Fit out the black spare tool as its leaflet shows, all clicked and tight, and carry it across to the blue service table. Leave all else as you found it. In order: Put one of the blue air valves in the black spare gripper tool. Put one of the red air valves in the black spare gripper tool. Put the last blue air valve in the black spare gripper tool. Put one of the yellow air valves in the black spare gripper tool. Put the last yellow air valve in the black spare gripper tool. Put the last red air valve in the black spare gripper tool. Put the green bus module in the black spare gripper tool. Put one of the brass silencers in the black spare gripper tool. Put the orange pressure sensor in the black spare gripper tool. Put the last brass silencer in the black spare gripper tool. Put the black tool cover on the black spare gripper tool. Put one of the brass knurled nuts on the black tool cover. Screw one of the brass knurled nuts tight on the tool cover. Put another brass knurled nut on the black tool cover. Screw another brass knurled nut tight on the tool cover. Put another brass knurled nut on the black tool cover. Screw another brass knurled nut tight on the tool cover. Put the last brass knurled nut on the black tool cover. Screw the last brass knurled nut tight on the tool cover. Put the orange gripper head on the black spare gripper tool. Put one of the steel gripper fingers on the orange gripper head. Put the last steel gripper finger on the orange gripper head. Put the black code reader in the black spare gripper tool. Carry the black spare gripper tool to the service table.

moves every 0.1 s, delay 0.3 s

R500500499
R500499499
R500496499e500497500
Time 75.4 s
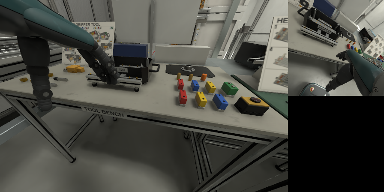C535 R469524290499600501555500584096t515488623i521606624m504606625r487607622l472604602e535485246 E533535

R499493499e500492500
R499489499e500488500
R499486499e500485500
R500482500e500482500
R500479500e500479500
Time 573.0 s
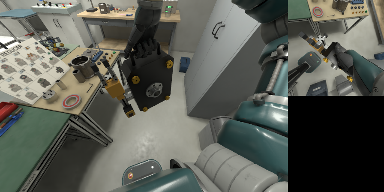C553 R502544315522582447457557570000t555600578i523552564m505547560r488545556l472542559e579513301 E483552

B549475501
B545477501
R498486499508500501500 B541479500
B536481500
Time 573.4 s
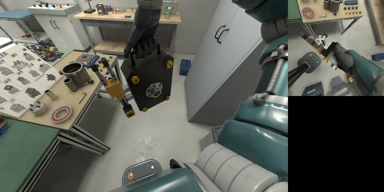C553 R502544315522582447458557571000t555600578i523552564m505547560r488545556l472542559e579513302 E483552

B532483500
B526486500
B522489500
B516492500
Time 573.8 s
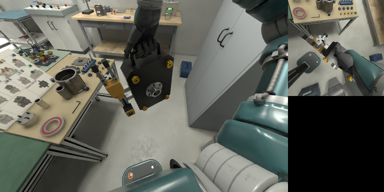C553 R502544315522582448458557571000t555600578i523552564m505547560r488545556l472542559e580512302 E483552

B510495500
B504498500
R497485499 B504498500
B508496500
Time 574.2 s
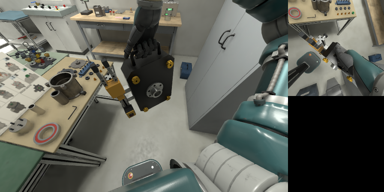C553 R502544315522582448458557571000t555600578i523552564m505547560r488545556l472542559e580512303 E483552

B514492501
B521489501
B527486500
Rm500501497 B533483500
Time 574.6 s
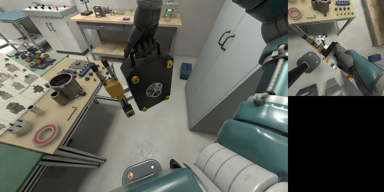C552 R502544315522583448458556571000t555600578i523551564m505547560r488545556l472542559e580512305 E483552

B538480500
B543477501
B547475501
B550474501
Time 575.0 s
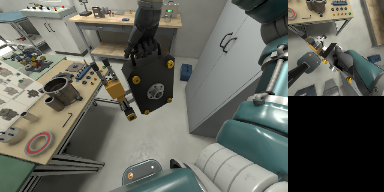C552 R503545316522582448458556571000t555600578i523551564m505547559r488545556l472542559e580513303 E483552

B553473500
B555471500
B557470500
B558469501
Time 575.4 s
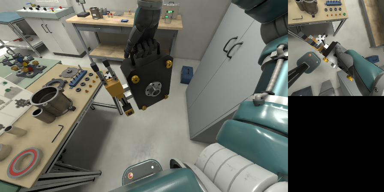C552 R502545316522582448458556571000t555600578i523551564m505547559r488545556l472542559e579513302 E483552

B559469501
B558470501
B557471501
B554472501
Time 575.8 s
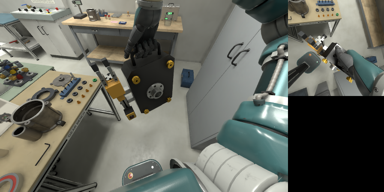C552 R503544315522582448458556571000t555600578i523551564m505547559r488545556l472542559e579513302 E483552

B552472501
B549474500
B545476500
B540479500
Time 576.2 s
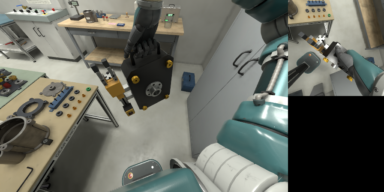C553 R502544315522582448458557571000t555600578i523552564m505547559r488545556l472542559e579512301 E483552

B535482500
B530484500
B525487500
B519490501
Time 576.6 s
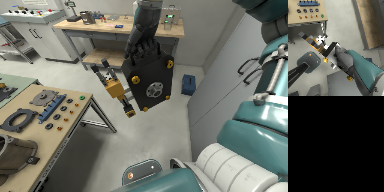C553 R502544315522582447458557571000t555600578i523551564m505547559r488545556l472542559e579512302 E483552

B512494501
B506497500
B504498500
B507496500
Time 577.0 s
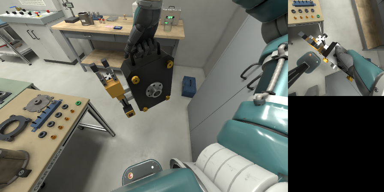C553 R502544315522582448458557571000t555600578i523551564m505547559r488545556l472542559e579512303 E483552

B514492500
B522488500
B530485500
B536482500
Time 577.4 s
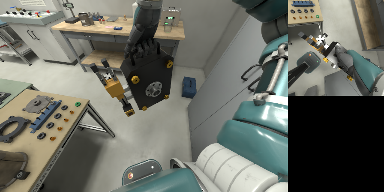C552 R502544315522582448458556571000t555600578i523551564m505547559r488545556l472542559e580512305 E483552

Rm500501497 B541479500
B545476501
B549474501
B553473501
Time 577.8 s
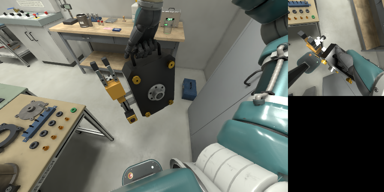C552 R503545316522582448458556571000t555600578i523551564m505547559r488545556l472542559e580513303 E483552

B555472500
B556471500
B557470500
B557470501
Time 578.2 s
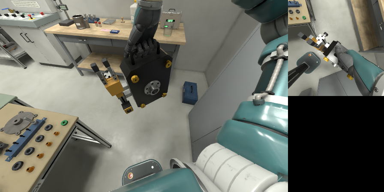C552 R502544316522582448458556571000t555600578i523551564m505547559r488545556l472542559e579513302 E483552

B556470501
B553472501
B551474500
B547476500
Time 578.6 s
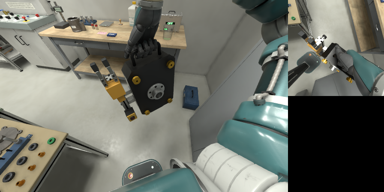C552 R503544315522582448458557571000t555600578i523551564m505547559r488545556l472542559e579513302 E483552

B543478501
B538480501
B532483500
B525486499
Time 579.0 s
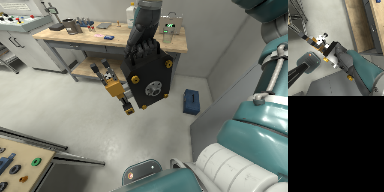C553 R502544315522582448458557571000t555600578i523552564m505547559r488545556l472542559e579512301 E483552

B518490500
B512494500
hold
B504499502
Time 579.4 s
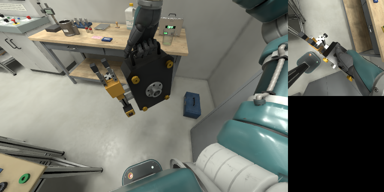C553 R502544315522582447458557571000t555600578i523552564m505547559r488545556l472542559e579512302 E483552

B508498506
B516495511
B524493515
B530491519
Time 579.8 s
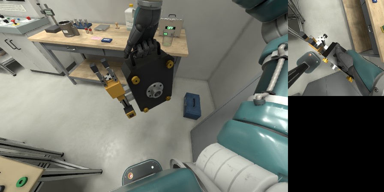C552 R502544315522582448458556571000t555600578i523552564m505547559r488545556l472542559e580512304 E483552

B536490523
B541488526
B546487529
B549487532
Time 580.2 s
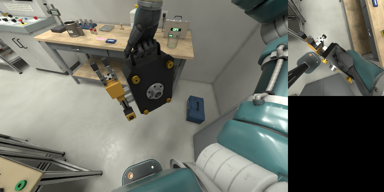C552 R502545316522582448458556571000t555600578i523551564m505547559r488545556l472542559e580513303 E483552

B553486535
R496485499507499501500 B555485536
B557485536
B557485537
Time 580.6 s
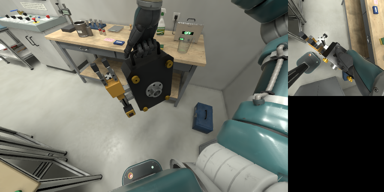C552 R502545316522582448458556571000t555600578i523551564m505547559r488545556l472542559e580513301 E483552

R498485498 B558485537
B557484537
B555485535
R497485500 B552486534
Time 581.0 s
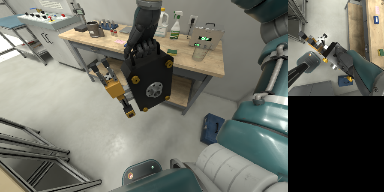C552 R502544316523582448458557571000t555600578i523551564m505547559r488545556l472542559e581513301 E483552

B549487532
B546487529
B541488526
B535490523
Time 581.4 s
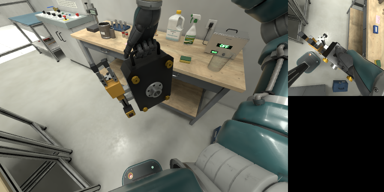C553 R502544315523582448458557571000t555600578i523551564m505547559r488545556l472542559e580512301 E483552

R498485498507500501500 B529492519
R498485497 B523494515
B516495510
B509497506
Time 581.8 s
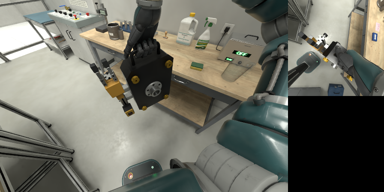C553 R502544315523582448458557571000t555600578i523551564m505547559r488545556l472542559e580512302 E483552

B504498503
B505497506
B510494514
B518490524
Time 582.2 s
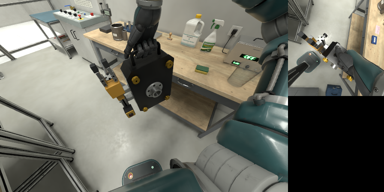C553 R503544315523582447458557571000t555600578i523551564m505547559r488545556l472542559e580512304 E483552

B525486532
B532483540
R497486503507500501500 B537480547
B542478554
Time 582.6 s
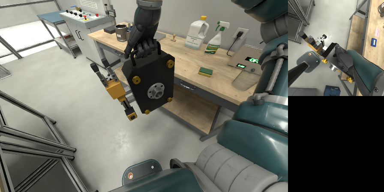C552 R503544316523582448458557571000t555600578i523551564m505547559r488545556l472542559e580513304 E483552

B546476560
B551474565
B554472570
R496484498507499500500 B557471573
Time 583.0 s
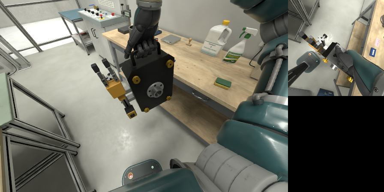C552 R503545316523582448459557571000t555600578i523551564m505547559r488545556l472542559e580513301 E483552

B558471575
R497485498 B559470575
B560470576
B559470575
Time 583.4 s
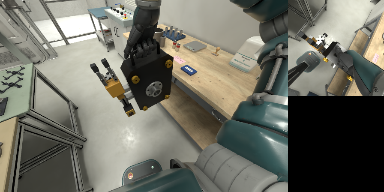C552 R502544316524582447459558571000t555600578i523551564m505547559r488545556l472542559e580512300 E483552

R497486501507500501500 B558471574
B555472571
R496485498507500500500 B552473567
B548475562
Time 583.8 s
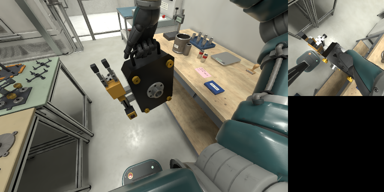C553 R502544316524582447459558571000t555600578i523551564m505547559r488545556l472542559e580512300 E483552

B544477556
R498485497507499501500 B539480550
B533482543
R499486498507500500500 B526485535
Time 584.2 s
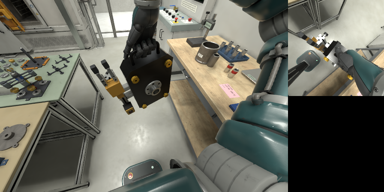C553 R502544315525581447460558570000t555600578i523551564m505547559r488545556l472542559e579512300 E483552

B520488527
R498485499508500502500 B514492518
R497485500508500503500 B508496510
R497486500508500504500
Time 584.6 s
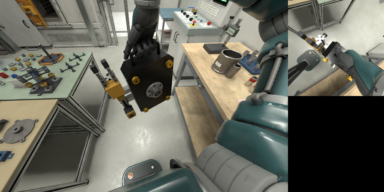C553 R503544315526580446460559570000t555600578i523551564m505547559r488545556l472542559e579512303 E483552

hold
R498486498508500502500
hold
R498486501
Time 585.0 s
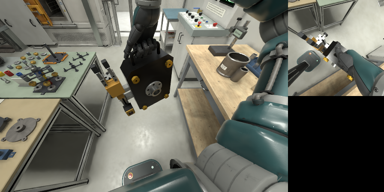C553 R503544315524581447459558570000t555600578i523551564m505547559r488545556l472542559e579512304 E483552

hold
hold
hold
R497488500506500499500
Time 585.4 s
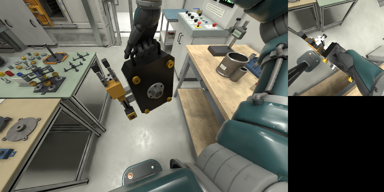C552 R503544315524581447459558570000t555600578i523551564m505547559r488545556l472542559e579512305 E483552

B501499500
B505498500
B511496500
B518493500
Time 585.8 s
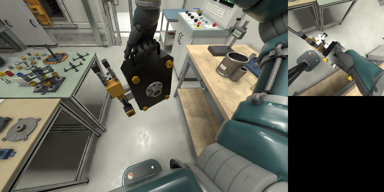C552 R503545315525581447460559570000t555600578i523551564m505547559r488545556l472542559e579512305 E483552

B524491500
B530489500
B535487501
B539484501
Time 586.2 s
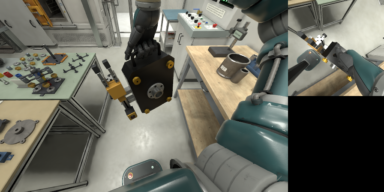C552 R503545316526580446460559570000t555600578i523551564m505547559r488545556l472542559e578512305 E483552

B543483501
B547482501
R498485499508500502500 B551481501
B553479501
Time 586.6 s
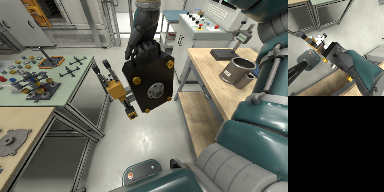C552 R503545316526580446461559570000t555600578i523551564m505547559r488545556l472542559e578512304 E483552

B555478501
B557478501
B559477501
B559477501
